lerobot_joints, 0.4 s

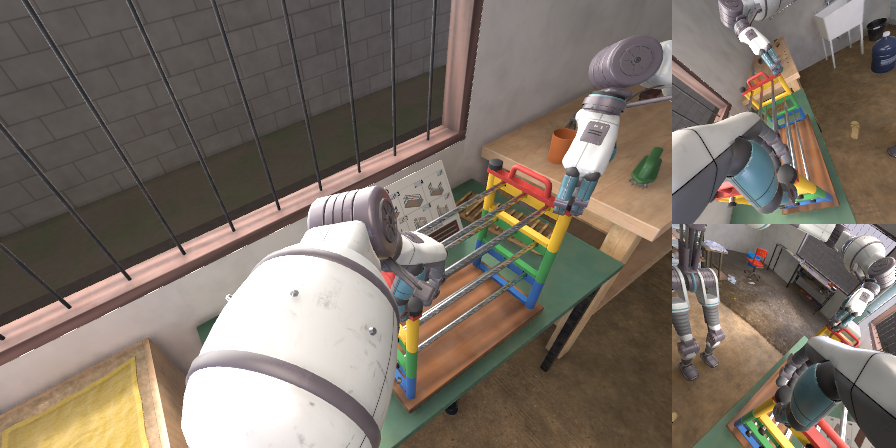R joints 101 55 -84 99 118 -79 -63, 623 -208 414, 3 -8 -100, -28 96 -8, 28, tips 21 37 153, 34 82 154, 9 90 155. L joints 119 59 -108 107 115 -58 -35, 625 211 415, -2 9 -100, -25 96 10, 32, tips 22 -29 153, 34 -79 155, 9 -83 154. Torso joints 543. Base. Camera 364 445 918, 68 -31 -67, -51 -85 -13
{"right_j1.pos": 100.5, "right_j2.pos": 54.5, "right_j3.pos": -83.6, "right_j4.pos": 99.4, "right_j5.pos": 118.0, "right_j6.pos": -79.2, "right_j7.pos": -63.1, "right_grip.pos": 24, "right_thumb_x.pos": 20.7, "right_thumb_y.pos": 37.1, "right_thumb_z.pos": 153.1, "right_index_x.pos": 34.3, "right_index_y.pos": 81.9, "right_index_z.pos": 154.4, "right_middle_x.pos": 9.3, "right_middle_y.pos": 89.6, "right_middle_z.pos": 154.7, "left_j1.pos": 119.5, "left_j2.pos": 58.8, "left_j3.pos": -107.7, "left_j4.pos": 107.2, "left_j5.pos": 114.6, "left_j6.pos": -57.5, "left_j7.pos": -34.7, "left_grip.pos": 27, "left_thumb_x.pos": 21.6, "left_thumb_y.pos": -28.9, "left_thumb_z.pos": 153.0, "left_index_x.pos": 33.7, "left_index_y.pos": -78.5, "left_index_z.pos": 154.7, "left_middle_x.pos": 9.1, "left_middle_y.pos": -83.5, "left_middle_z.pos": 154.3, "t1.pos": 543.1, "forward.pos": 0.0, "left.pos": 0.0, "turn_left.pos": 0.0}

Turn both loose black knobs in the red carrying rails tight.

{"right_j1.pos": 100.3, "right_j2.pos": 52.3, "right_j3.pos": -82.9, "right_j4.pos": 97.2, "right_j5.pos": 119.4, "right_j6.pos": -84.8, "right_j7.pos": -71.3, "right_grip.pos": 1, "right_thumb_x.pos": 23.2, "right_thumb_y.pos": 59.1, "right_thumb_z.pos": 146.2, "right_index_x.pos": 32.5, "right_index_y.pos": 71.3, "right_index_z.pos": 150.9, "right_middle_x.pos": 8.3, "right_middle_y.pos": 77.7, "right_middle_z.pos": 150.7, "left_j1.pos": 122.0, "left_j2.pos": 60.2, "left_j3.pos": -110.3, "left_j4.pos": 110.0, "left_j5.pos": 109.5, "left_j6.pos": -53.3, "left_j7.pos": -22.7, "left_grip.pos": 17, "left_thumb_x.pos": 22.4, "left_thumb_y.pos": -40.7, "left_thumb_z.pos": 151.2, "left_index_x.pos": 32.8, "left_index_y.pos": -72.8, "left_index_z.pos": 153.8, "left_middle_x.pos": 9.2, "left_middle_y.pos": -79.4, "left_middle_z.pos": 153.3, "t1.pos": 542.2, "forward.pos": -0.1, "left.pos": 0.0, "turn_left.pos": 0.0}
